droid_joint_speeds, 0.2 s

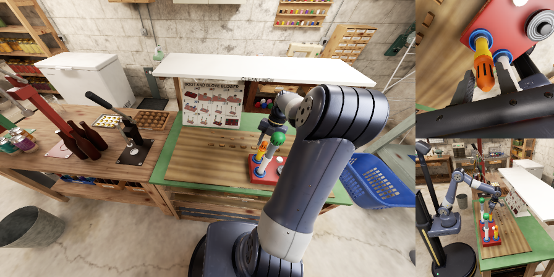R joints 11 34 77 5 83 18, 485 -60 186, -22 13 -97, -50 -86 0, 37. Torso joints 518. Base. Camera 20 162 703, 68 8 -73, 11 -99 0

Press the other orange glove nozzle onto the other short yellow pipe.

[0.00, 0.00, 0.00, 0.00, 0.00, 0.00, 0.67, 0.000, 0.000, 0.000, 0.00]
